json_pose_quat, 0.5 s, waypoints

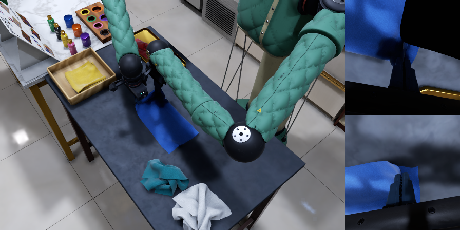R 689 -69 61, -5 0 -100, 11 -99 0, 2. L 588 -81 62, 5 2 -100, 11 -99 -1, 2. Base. Camera 992 712 1104, -30 -50 -81, -86 51 0
{"right": {"position": [0.689, -0.069, 0.061], "rotation": [0.000, -0.998, -0.057, 0.025], "gripper": 0.002}, "left": {"position": [0.588, -0.081, 0.062], "rotation": [0.006, -0.998, -0.056, -0.025], "gripper": 0.002}, "base": [0.000, 0.000, 0.000]}

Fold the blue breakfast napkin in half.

{"right": {"position": [0.690, -0.068, 0.062], "rotation": [-0.003, -0.998, -0.057, 0.028], "gripper": 0.004}, "left": {"position": [0.589, -0.079, 0.064], "rotation": [0.003, -0.998, -0.057, -0.027], "gripper": 0.006}, "base": [0.000, 0.000, 0.001]}
